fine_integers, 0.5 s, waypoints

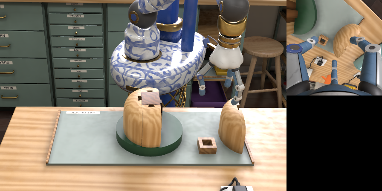R 432 404 165, 0 -1 -100, -41 91 -1, 92, tips 0 -54 147, 46 27 147, -47 27 146. Camera 1491 591 794, -79 -32 -53, -39 92 3
43241,40361,16541,6645,-30682,138,9184,0,-5406,14687,4612,2675,14654,-4696,2744,14626

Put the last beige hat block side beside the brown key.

41185,44709,13746,6628,-30646,-134,9251,0,-5403,14691,4649,2685,14655,-4733,2753,14626
